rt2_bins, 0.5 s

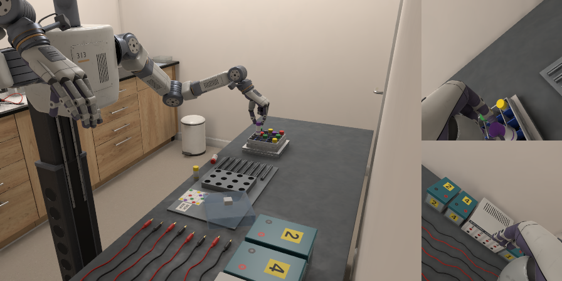R 444 -376 422, 0 0 -100, 100 0 0, 96, tips 15 -12 123, 21 106 124, 4 106 125, -13 107 122, -28 104 102. L 535 496 144, 2 0 -100, -100 1 -2, 8, tips 15 -31 124, 15 -61 126, 7 -45 63, -10 -42 56, -22 -42 51. Base. Camera 985 -832 632, -42 82 -38, 89 45 -1

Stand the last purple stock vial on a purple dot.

0 128 128 128 128 128 128 0 128 128 128 128 128 128 128 128 128 128 128 128 128 128 128 128 127 109 127 131 128 255 128 128 128 128 128 128 128 128 128 128 128 128 128 128 128 128 128 128
